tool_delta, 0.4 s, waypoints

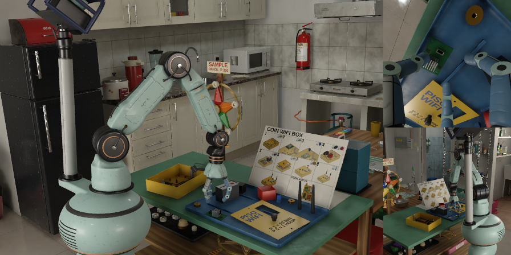R 59 736 1613, -9 99 -10, 64 13 76, 64, tips 0 -40 147, 34 20 147, -35 20 146. Base. Camera 804, -1 26 97, 100 5 0

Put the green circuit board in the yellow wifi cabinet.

R470487500499499496501t500500500i500500500m500500500 B500500500
